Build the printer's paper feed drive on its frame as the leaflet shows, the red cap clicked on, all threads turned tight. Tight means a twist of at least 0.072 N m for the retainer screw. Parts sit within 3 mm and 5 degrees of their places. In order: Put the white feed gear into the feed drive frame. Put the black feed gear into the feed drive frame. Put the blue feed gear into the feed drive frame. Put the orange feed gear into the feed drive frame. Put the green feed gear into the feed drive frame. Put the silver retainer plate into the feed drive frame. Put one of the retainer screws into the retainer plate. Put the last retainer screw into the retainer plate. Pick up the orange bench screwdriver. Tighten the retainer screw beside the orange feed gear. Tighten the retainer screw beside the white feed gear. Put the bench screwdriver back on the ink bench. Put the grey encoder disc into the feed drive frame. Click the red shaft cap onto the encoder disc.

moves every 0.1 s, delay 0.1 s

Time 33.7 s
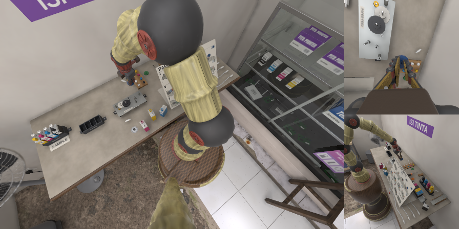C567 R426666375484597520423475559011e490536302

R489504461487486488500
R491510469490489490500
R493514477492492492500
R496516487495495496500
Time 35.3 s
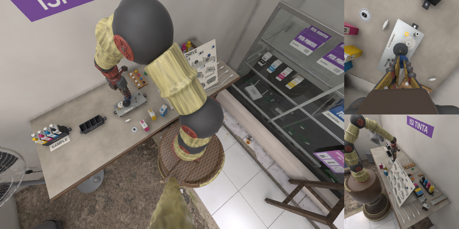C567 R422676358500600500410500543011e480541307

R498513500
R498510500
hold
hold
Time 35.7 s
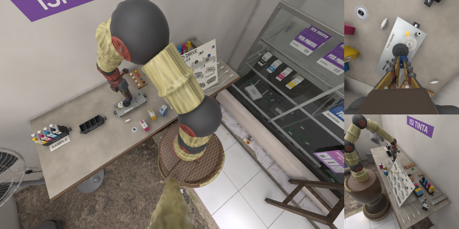C567 R422679358500600500410500543011e478542308

hold
R498502500500500500519
hold
hold
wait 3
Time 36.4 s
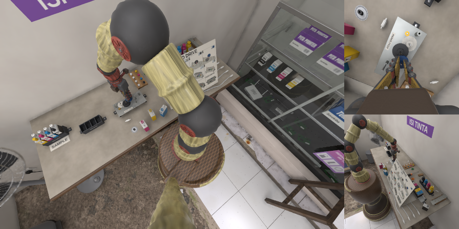C567 R422679358500600500410500543015e478542308

hold
hold
hold
hold
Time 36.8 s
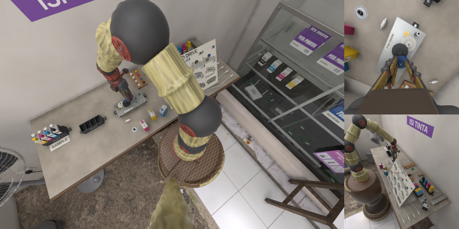C567 R422679358500600500410500543029e479542308

hold
hold
R499493500
R500481501500501499500
R502469508500506500500
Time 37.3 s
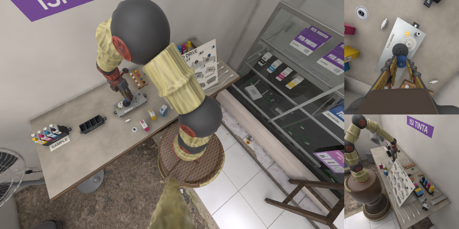C567 R422677358500600500410500543031e479541308

R507467518500513500500
R514477536500521500500
R521491551499527499500
R524501559499530499500
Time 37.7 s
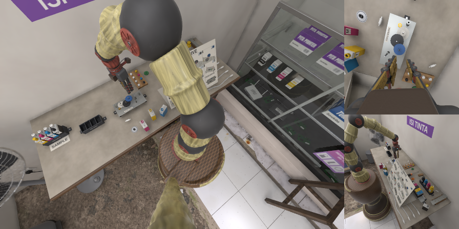C567 R428665371500600500424500565031e484539310

R524502561500531499500
R526502558501531499500
R529501556502531499500
R535501552502531499500
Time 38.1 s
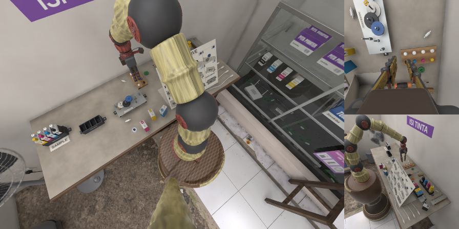C567 R439666395500600499459501591031e486542321

R541501548501532500500
R549501540501532500500
R554501533501531499500
R556501528501530499500
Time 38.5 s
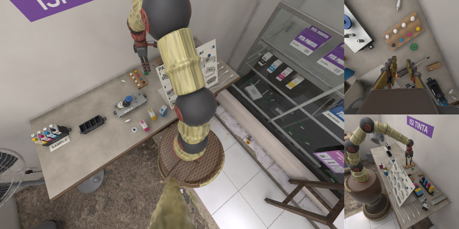C567 R458666412499600499503501600031e492544329

R556502527501530499500
R555506527501531499500
R550513526501530499500
R537527519500526499500
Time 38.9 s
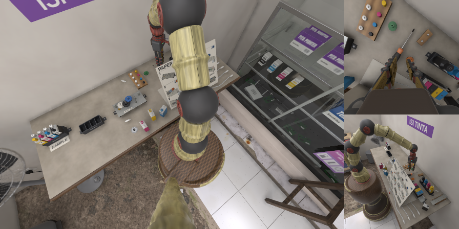C567 R480668423499600500545501589031e500546335

R522537511500520498500
R509539504500514498500
R503533501501509499500
R500524500501505500500
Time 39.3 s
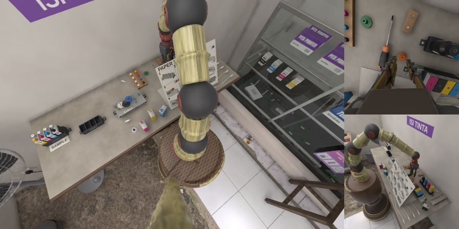C567 R487682426500600499564501577031e501552342

R500517499
R499509500
hold
hold
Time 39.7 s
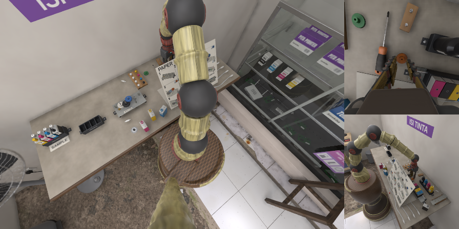C567 R487686426500600500565500576031e501554344

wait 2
R497509501
R497516501
R497519501
R498513501
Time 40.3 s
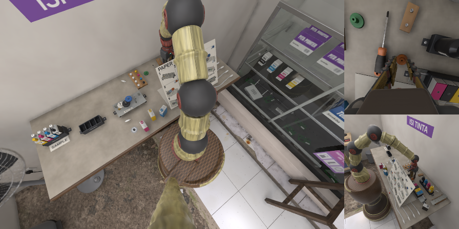C567 R487690427500600500565500576031e501556346

R499508499
hold
hold
hold
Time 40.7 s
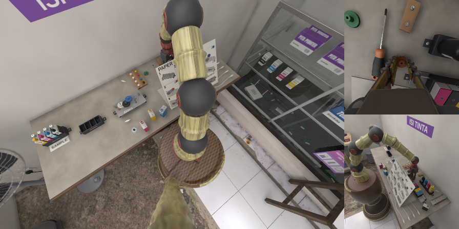C567 R487692427500600500565500576031e501557347

R498501500500500499470
hold
hold
hold
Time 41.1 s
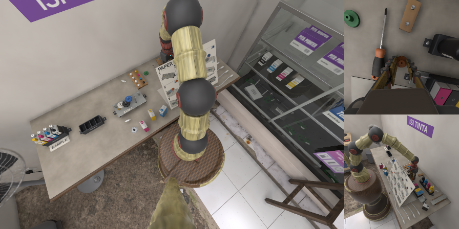C567 R487692427500600500565500576030e500557347

hold
hold
hold
hold
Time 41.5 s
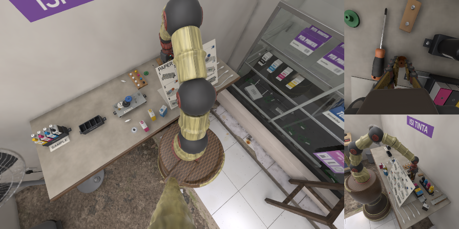C567 R487692427500600500565500576018e500557347

hold
hold
hold
hold
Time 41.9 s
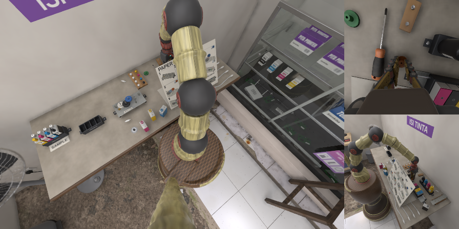C567 R487692427500600500565500576017e500557347

R498490500500501500500
R497477499500502500500
R495460498500506500500
R491451495500510500500
R480446492500514500500
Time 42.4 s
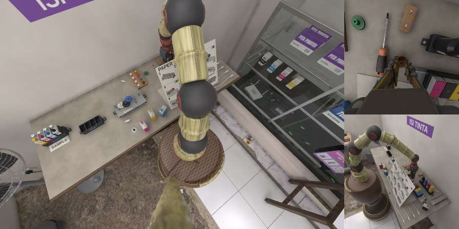C567 R486681426500600501569500572017e501550339

R468451485499515499500
R454468477499512499500
R444486471499508500500
R440498468499506500500
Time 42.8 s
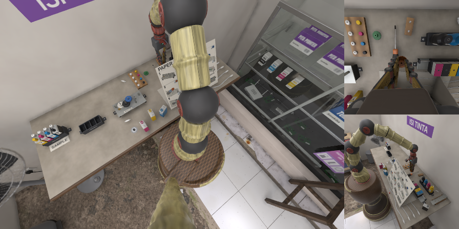C567 R472664419501600500581499559017e496544330

R440501467500506501500
R444502461500506501500
R450502453499506501500
R460501445499506501500
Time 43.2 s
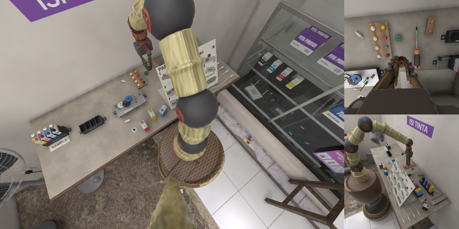C567 R453663406501600501585499552017e491542324

R469502440499506501500
R475502437499506500500
R477502438499506500500
R479504443499506500500
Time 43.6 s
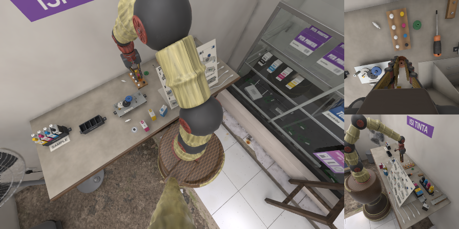C567 R439663380501600501590499544017e489537309

R481507450499506500500
R486515465499506500500
R491521479499505501500
R496523491498504501500
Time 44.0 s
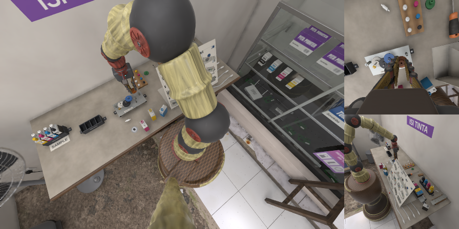C567 R433667362501600501593499536017e488536304

R498517497499502500500
R499510499
hold
hold
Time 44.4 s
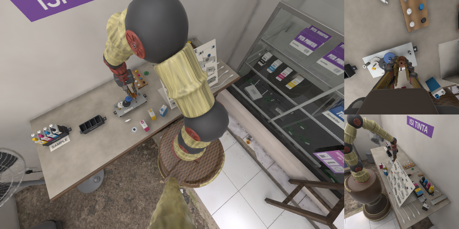C567 R433672360500600500594500534017e487538305

hold
hold
hold
R498504501
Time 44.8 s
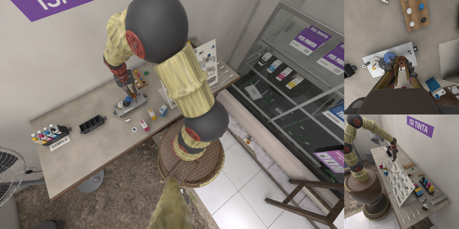C567 R433672360500600500594500534017e487538305

R499506502
R499507502
R498507501
R498510500
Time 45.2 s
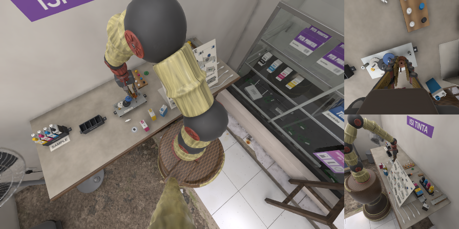C567 R433674361500600500594500534017e486539306

R498513500
R498513500
R498510500
R499506500
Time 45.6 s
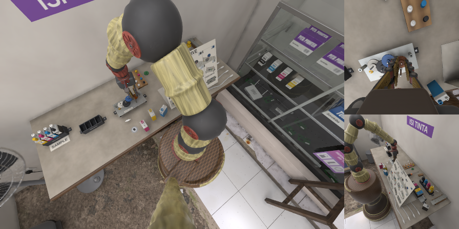C567 R433679361501600500594500534017e484540308

hold
hold
R498502500500500500513
hold
hold
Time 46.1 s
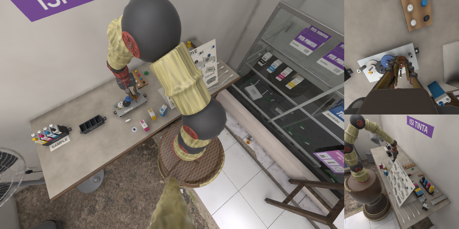C567 R433679361500600500594500533017e484540308

hold
hold
hold
hold
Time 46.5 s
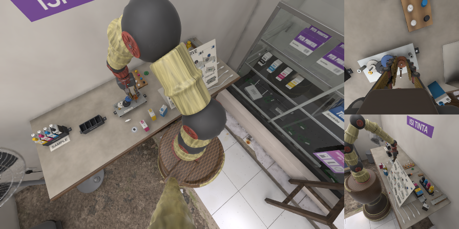C567 R433679361500600500594500534030e484540308

hold
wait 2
R499491500
R499480502501501501500
R500473512504507504500
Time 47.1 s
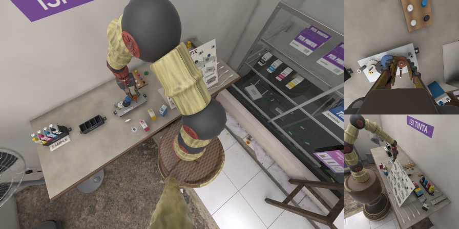C567 R433677361500600500594500533030e486539306

R502476522507515507500
R504485534509522511500
R504494541511525514500
R505500544512526515500
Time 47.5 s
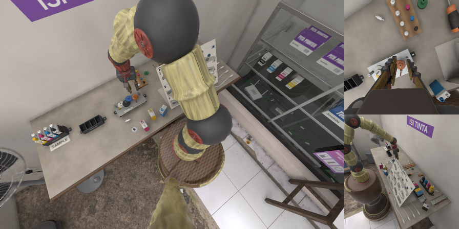C567 R434668372489599511599510511030e493536303

R505501546512527515500
R507501550509530514500
R508501556505532511500
R508504557496533506500
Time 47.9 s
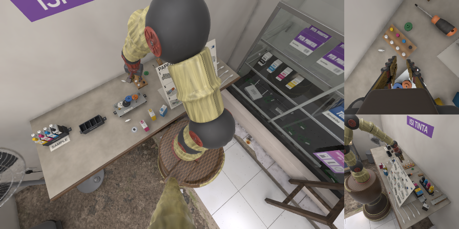C567 R437668391477592531592531475030e495538307

R508510553488532501500
R507517546484529497500
R506523539483526495500
R505525531484523495500
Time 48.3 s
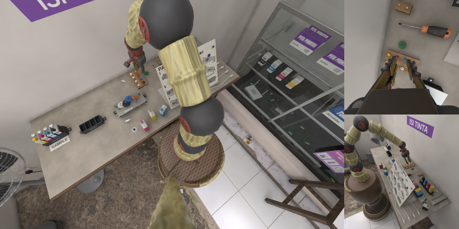C567 R440671410487596524575525438030e489543321

R505524526485519495500
R504522520488515496500
R502520516491512497500
R500518508495507498500
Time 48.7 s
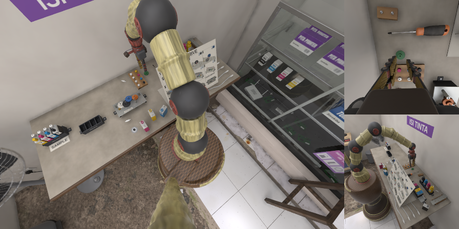C567 R443681421499600503553503415030e482557342

R499515503499503499500
R499509500
R499504500
hold
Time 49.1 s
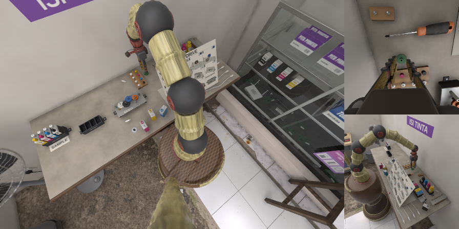C567 R443686423500600500549500413030e481560344

hold
hold
hold
R498509499
R498516499
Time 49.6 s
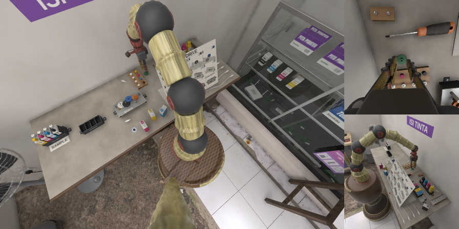C567 R443686423500600500549500413030e480560345

R499519499
R498514501
hold
hold
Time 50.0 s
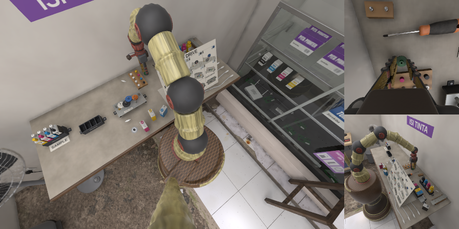C567 R443692423500600500549500413030e480563346

hold
hold
R499502500500500500470
hold
hold
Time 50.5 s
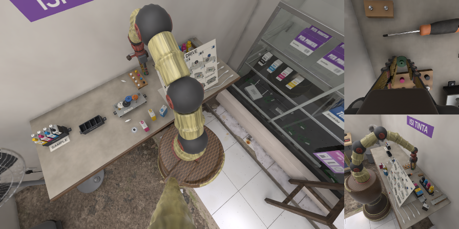C567 R443692423500600500549500413030e480563347

hold
hold
hold
hold
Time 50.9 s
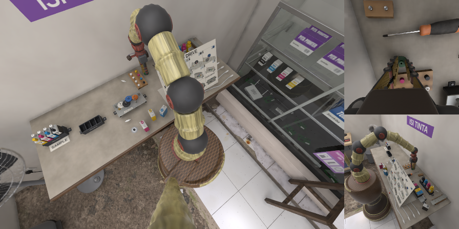C567 R443692423500600500549500413017e480563347

hold
hold
hold
hold
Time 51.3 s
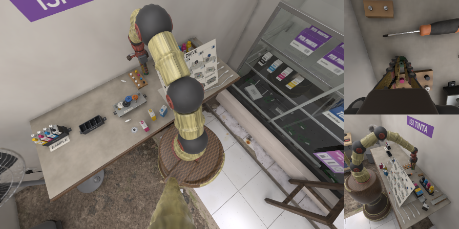C567 R443692423500600500549500413011e480563347

hold
R498490498500499500500
R498480496502497500500
R496472487507492501500
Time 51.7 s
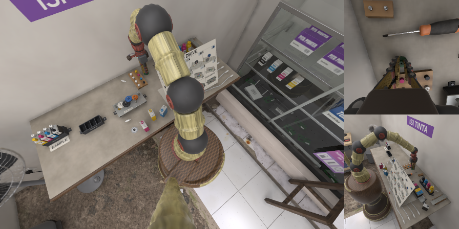C567 R443690422500600501550501414011e481560344

R495472477512487503500
R493469470516482504500
R493468467518480504500
R492468467518479504500
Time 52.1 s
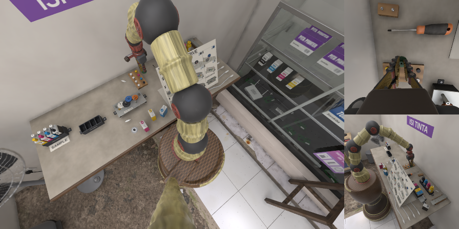C567 R442677413493598519566519427011e487546324

R492469466517479504500
R491469462516477503500
R490472456514475502500
R490482451506473496500
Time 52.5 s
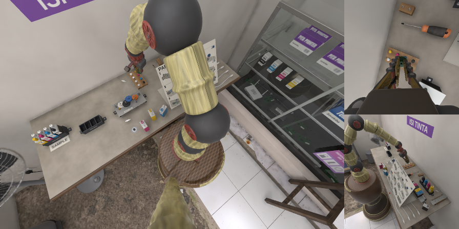C567 R439664399478590538583538458011e498536302

R491493448497473489500
R490501450490474485500
R490503451487475484500
R491502453487476485500
